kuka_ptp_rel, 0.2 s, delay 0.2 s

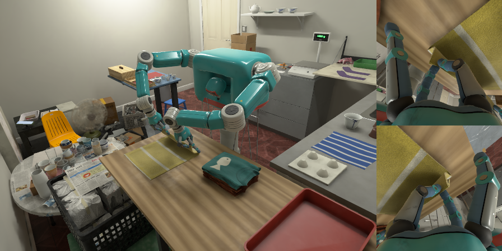R joints 93 40 -114 89 124 -65 -131, 397 -183 81, -39 0 -92, -92 0 39, 0, tips 0 -4 123, 75 0 121, 0 9 123, -75 0 122. L joints 66 25 -68 80 -90 96 66, 395 77 81, -38 0 -92, 92 0 -38, 0, tips 0 5 122, 83 0 119, 0 -9 122, -76 0 122. Torso joints 563. Base. Camera 1027 943 760, -53 -71 -46, -78 62 -7

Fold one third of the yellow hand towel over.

R: PTP_REL {A1 -2.22, A2 -2.37, A3 0.84, A4 -6.17, A5 0.97, A6 -2.84, A7 -3.16}
R: GRIP(0.0)
L: PTP_REL {A1 0.52, A2 -2.44, A3 -0.36, A4 -7.08, A5 0.48, A6 0.46, A7 -4.48}
L: GRIP(0.0)
